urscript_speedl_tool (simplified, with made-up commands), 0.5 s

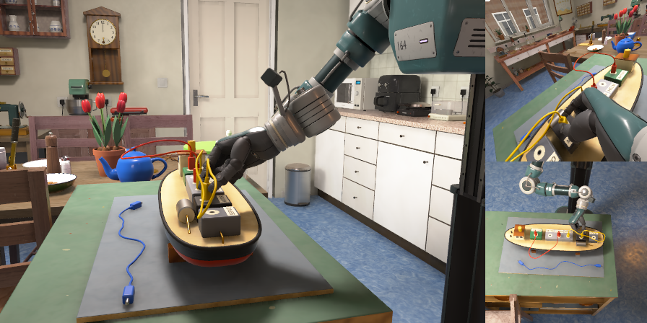R -58 169 674, -53 67 -52, -67 3 74, 2, tips 13 34 124, 16 57 126, 7 46 63, -10 43 56, -22 41 51. Camera 1136, 0 19 98, 100 0 0

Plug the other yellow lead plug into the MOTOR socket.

speedl(in_tool([-0.007, 0.000, 0.006, 0.00, 0.00, 0.00]), a=5)
rq_move(246)
set_thumb([-0.010, -0.072, 0.032])
set_index([-0.013, 0.074, 0.040])
set_middle([0.000, 0.000, 0.000])
set_ring([0.000, 0.000, 0.000])
set_little([0.000, 0.000, 0.000])
